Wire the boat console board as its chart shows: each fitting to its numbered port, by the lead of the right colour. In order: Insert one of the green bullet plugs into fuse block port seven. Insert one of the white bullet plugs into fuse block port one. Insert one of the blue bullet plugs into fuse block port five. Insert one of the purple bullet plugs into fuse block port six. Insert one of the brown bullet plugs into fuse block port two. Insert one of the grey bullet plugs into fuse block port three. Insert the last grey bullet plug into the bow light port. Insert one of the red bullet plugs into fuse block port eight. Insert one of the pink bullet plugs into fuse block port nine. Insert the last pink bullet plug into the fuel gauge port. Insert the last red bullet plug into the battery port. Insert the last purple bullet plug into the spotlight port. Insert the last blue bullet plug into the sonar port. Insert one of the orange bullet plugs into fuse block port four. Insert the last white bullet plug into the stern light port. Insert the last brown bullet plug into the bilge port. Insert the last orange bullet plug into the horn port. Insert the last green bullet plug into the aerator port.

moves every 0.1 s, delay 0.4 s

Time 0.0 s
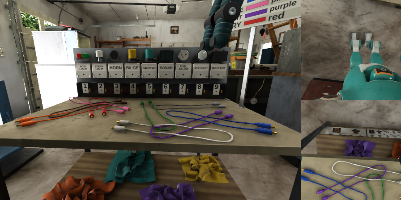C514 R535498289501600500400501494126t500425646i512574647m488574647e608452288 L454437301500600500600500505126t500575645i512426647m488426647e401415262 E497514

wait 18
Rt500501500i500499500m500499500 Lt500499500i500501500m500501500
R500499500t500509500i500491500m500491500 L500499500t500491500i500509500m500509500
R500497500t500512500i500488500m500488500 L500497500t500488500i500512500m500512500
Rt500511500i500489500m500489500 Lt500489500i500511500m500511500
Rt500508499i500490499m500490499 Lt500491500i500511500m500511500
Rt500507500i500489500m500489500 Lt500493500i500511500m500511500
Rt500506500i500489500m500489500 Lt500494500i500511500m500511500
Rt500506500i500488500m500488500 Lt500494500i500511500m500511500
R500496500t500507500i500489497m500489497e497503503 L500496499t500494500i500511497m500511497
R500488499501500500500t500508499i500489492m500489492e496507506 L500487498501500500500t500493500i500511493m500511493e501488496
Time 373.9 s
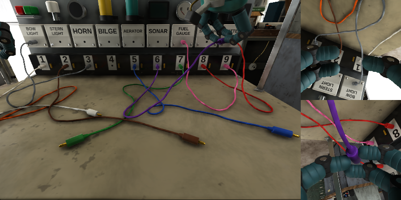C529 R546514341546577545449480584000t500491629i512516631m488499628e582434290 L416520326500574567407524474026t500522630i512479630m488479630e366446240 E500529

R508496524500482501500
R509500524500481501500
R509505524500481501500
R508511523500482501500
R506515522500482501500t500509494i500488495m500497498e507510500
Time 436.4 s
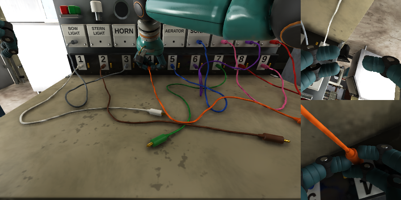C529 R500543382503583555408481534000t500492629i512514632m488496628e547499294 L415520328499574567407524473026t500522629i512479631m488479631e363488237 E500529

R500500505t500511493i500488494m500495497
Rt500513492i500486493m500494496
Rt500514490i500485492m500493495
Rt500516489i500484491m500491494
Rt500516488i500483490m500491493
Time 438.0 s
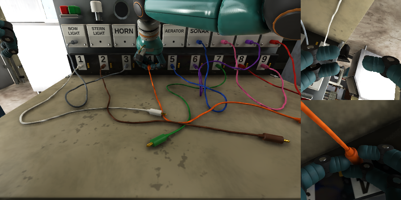C529 R500542385503583555408481534000t500490629i512516632m488496628e544497294 L415519328500574567407524473026t500522629i512479631m488479631e363488237 E500529

R498502493513505507500m500497502
R498502495510504505500i500495500m500496501
R500502498505502503500t500504500i500495500m500497500
Rt500501500i500495500
Rt500498500i500495500
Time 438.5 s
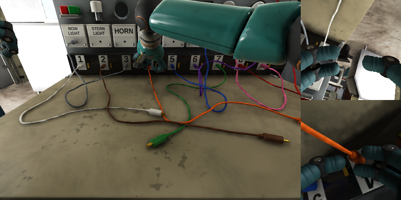C529 R499542382500571571414464536011t500486629i512519630m488510630e553509290 L415519328500574567407524473026t500522629i512479631m488479631e363488237 E500529

R499500501i500495500
R499500503i500495500
R500499506i500495500
R500499508t500501500i500499500
R501499510t500508495i500496497m500496498
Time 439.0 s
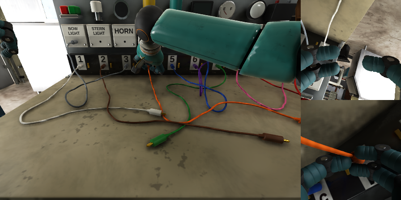C529 R499542381499564577417456535000t500492630i512511631m488505630e556513288 L415519328500574567407524473026t500522629i512479631m488479631e363488237 E500529

R502499512t500516490i500492495m500492496
R502498512t500520485i500489493m500489493
R502498511
Rt500518487i500489495m500492495
hold
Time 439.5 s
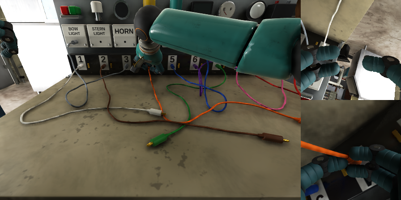C529 R498542382499564576417457535000t500488631i512506629m488502628e554512289 L415519328500574567407524473026t500522629i512479631m488479631e363488237 E500529

hold
R500499504t500515489i500492497m500496497 L509502500500502500500
R500500501500500500500t500505495i500501501m500507501 L520503499500504500500
R500501500t500493500i500511503m500519503 L527504498500509500500
R500499500t500488501i500515504m500517503 L529504497500514501500
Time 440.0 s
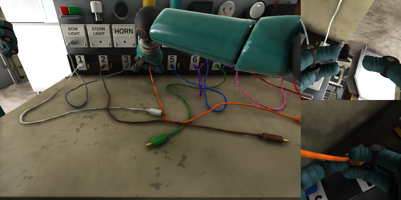C529 R499542384499565576417457535000t500490629i512505627m488497627e554511289 L415519328499574567407524473026t500522629i512479631m488479631e363488237 E500529

R499492495t500486502i500515504m500517504 L528504496500518501500
R500483489t500492501i500512502m500519503 L526503497500519500500
R502471484i500504501m500510502 L525503497500518500500
R505461483i500500499m500504501e514491505 L526503497500518500500
R507454485499499499500i500498500 L526503497500519501500
